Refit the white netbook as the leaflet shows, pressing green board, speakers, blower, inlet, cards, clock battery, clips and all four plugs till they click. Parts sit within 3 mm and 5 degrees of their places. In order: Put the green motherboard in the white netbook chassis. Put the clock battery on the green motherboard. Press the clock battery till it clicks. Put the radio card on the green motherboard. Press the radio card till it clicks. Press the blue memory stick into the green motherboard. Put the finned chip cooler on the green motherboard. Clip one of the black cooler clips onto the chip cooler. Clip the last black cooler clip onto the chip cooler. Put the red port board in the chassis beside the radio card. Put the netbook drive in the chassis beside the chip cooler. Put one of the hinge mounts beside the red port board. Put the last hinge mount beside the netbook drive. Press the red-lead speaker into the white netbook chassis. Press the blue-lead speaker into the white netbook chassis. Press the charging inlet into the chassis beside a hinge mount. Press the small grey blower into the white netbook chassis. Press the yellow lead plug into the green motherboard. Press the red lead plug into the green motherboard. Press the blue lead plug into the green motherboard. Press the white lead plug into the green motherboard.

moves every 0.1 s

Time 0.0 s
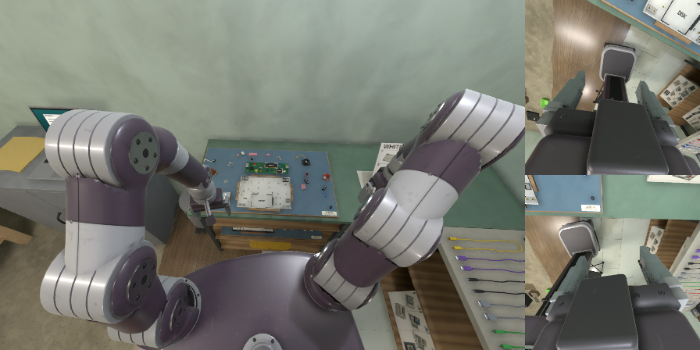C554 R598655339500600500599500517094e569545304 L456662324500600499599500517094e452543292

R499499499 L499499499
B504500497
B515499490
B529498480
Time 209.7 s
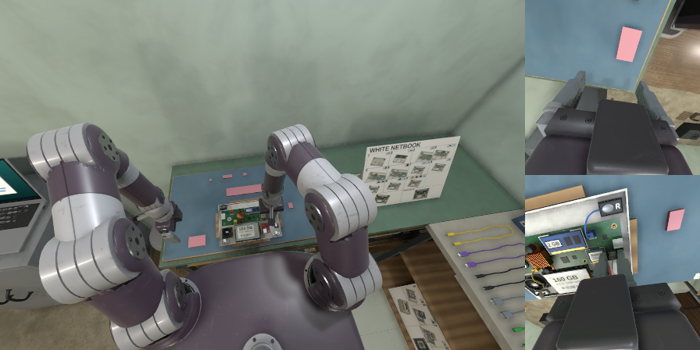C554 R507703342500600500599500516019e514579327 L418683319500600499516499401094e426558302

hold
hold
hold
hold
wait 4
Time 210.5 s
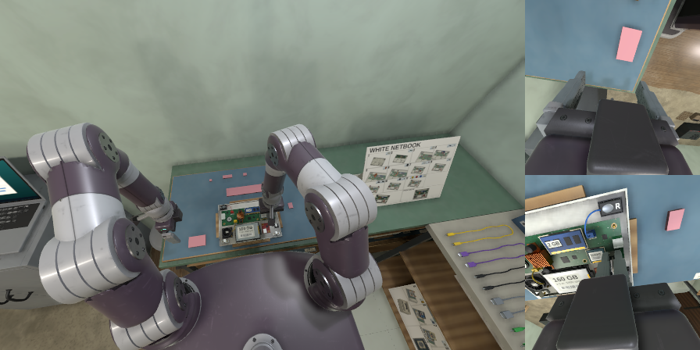C554 R507703342500600500599500516010e514579327 L418683319500600499516499401094e426558302

R500502499499500500500
R500504499498500500500
R500506499497500500500
R501508499497500500500
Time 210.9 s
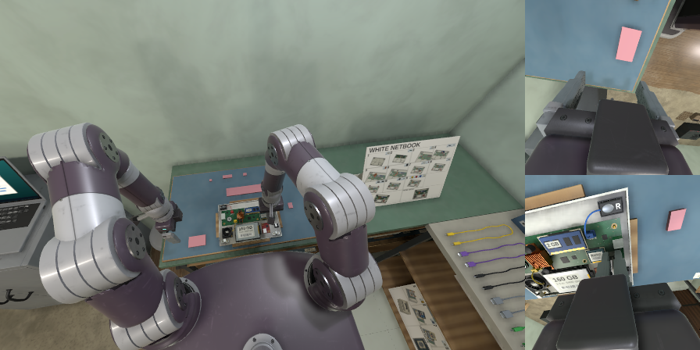C554 R507704343501600497599500517010e514580328 L418683319500600499516499401094e425558303

hold
hold
hold
hold
R501504500
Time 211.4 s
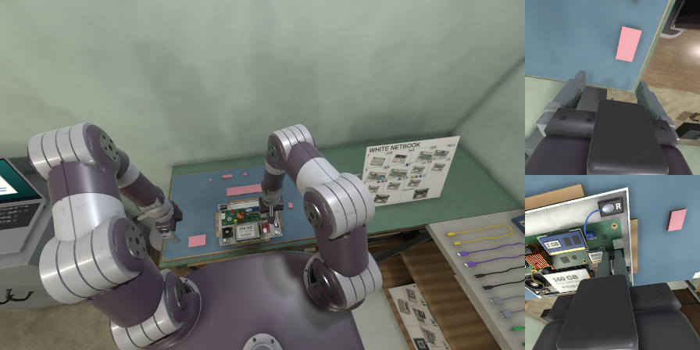C554 R507704343501600496599500517010e515580328 L418683319500600499516499401094e426558303

R501501500
R501500500
R501500500500500500510
R501500500500500500505
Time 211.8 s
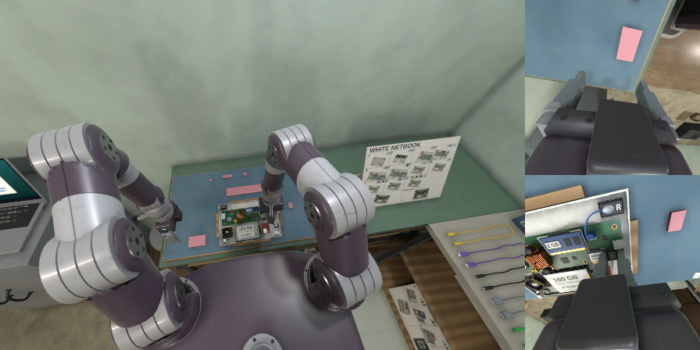C554 R507704343501600496599500517017e515580328 L418683319500600499516499401094e426558302

hold
hold
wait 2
R500495499
R500489499
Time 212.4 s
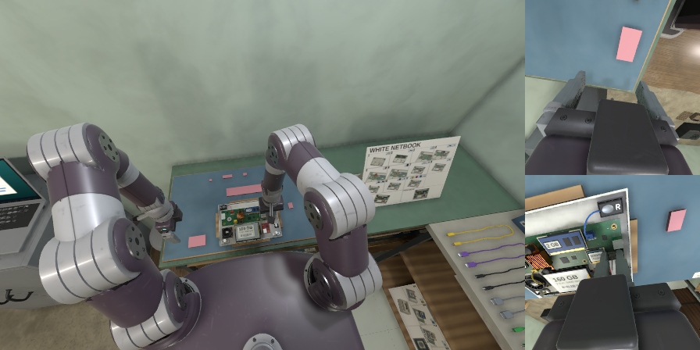C554 R507703342501600496599500517015e515579327 L418683319500600499516499401094e426558302

R501482499
R503477500
R509473501501500500500
R515469503501500500540
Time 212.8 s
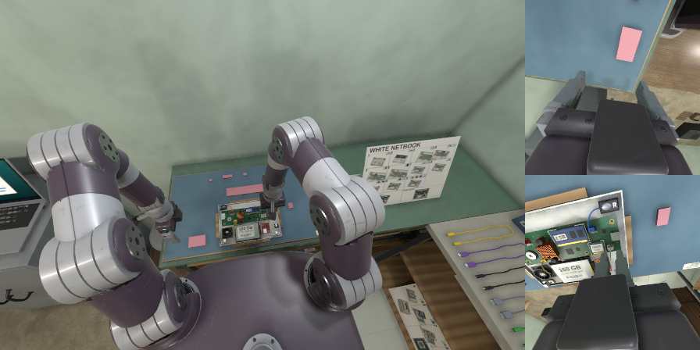C554 R509693343501600497599500517015e518571324 L418683319500600499516499401094e426558302

R521461504502500500540
R525457505502500500540
R521463504502500500539
R515474502
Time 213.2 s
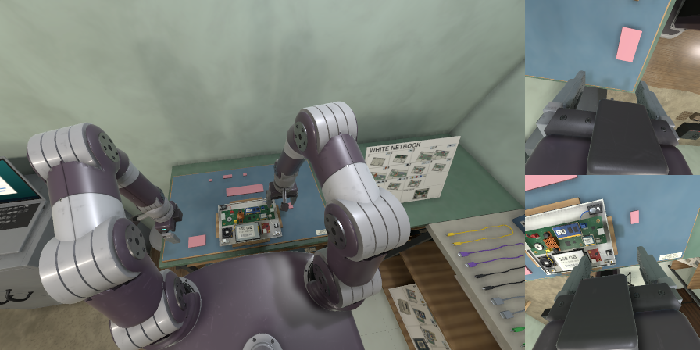C554 R517677345500600500599500517094e526557317 L418683319500600499516499401094e425558302

R508487501
R503495501
hold
hold
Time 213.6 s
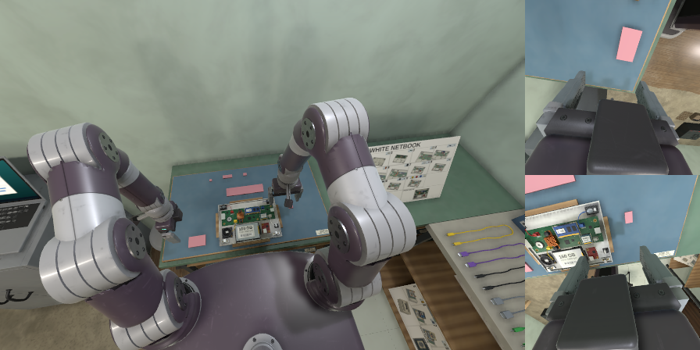C554 R520673346500600500599500517094e528555315 L418683319500600499516499401094e426558302

hold
hold
hold
hold
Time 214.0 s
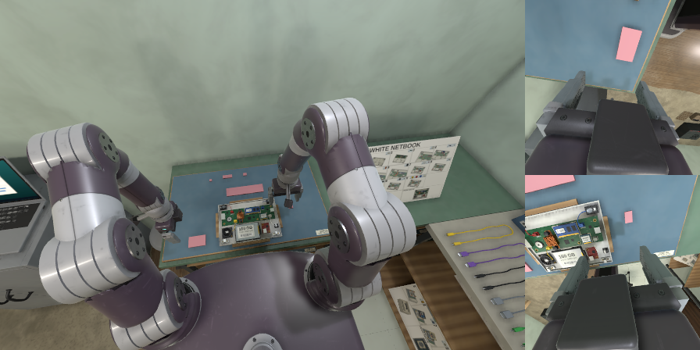C554 R519673345500600500599500517094e528555315 L418683319500600499516499401094e426558302

hold
hold
hold
hold
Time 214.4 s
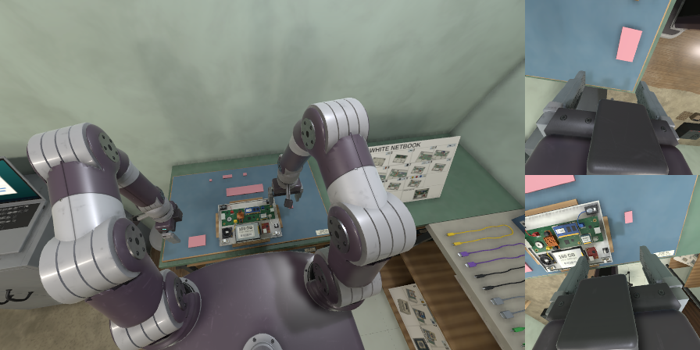C554 R519674345500600500599500517094e528555315 L418683319500600499516499401094e426558302

hold
hold
hold
hold
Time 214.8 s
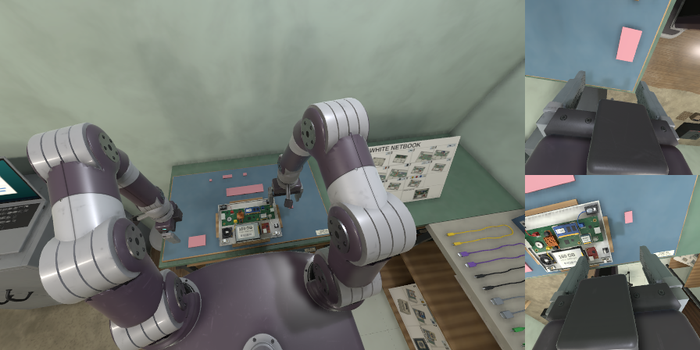C554 R519674345500600500599500517094e528555315 L418683319500600499516499401094e426558302

done
